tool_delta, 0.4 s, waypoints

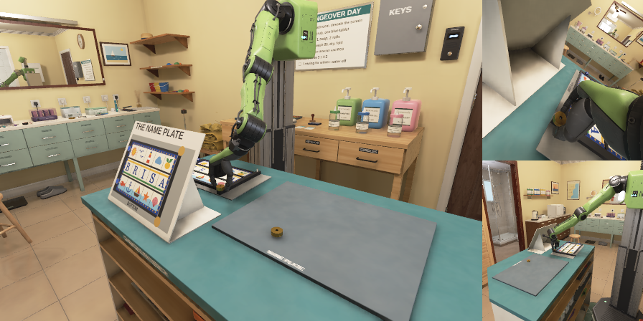R -77 334 750, -4 100 -5, -81 -1 58, 19, tips 16 23 124, 15 70 125, 7 44 64, -11 42 57. Base. Camera 367, -1 32 95, 100 3 0

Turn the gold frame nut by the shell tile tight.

R502501500496474414502t500499500i500501500m499499510r501498508 B500500500
